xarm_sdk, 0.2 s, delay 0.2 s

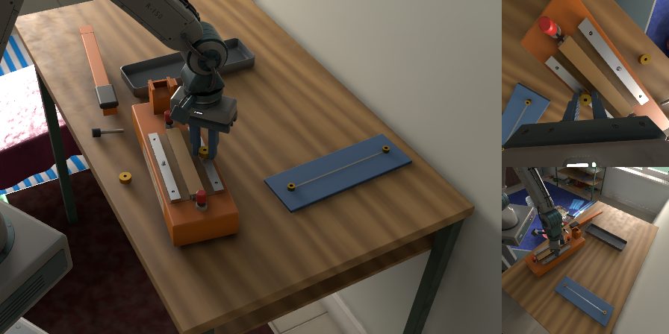R 451 -224 86, 1 0 -100, -21 98 0, 21. Base. Camera -327 -757 909, 64 36 -68, 52 -86 4
arm.set_servo_cartesian([450.8, -224.3, 85.8, -179.7, 0.3, -167.6])
arm.set_gripper_position(164)
base.move(0.0, 0.0, 0.0)

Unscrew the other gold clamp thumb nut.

arm.set_servo_cartesian([450.7, -224.4, 86.6, -179.4, -0.1, -111.3])
arm.set_gripper_position(2)
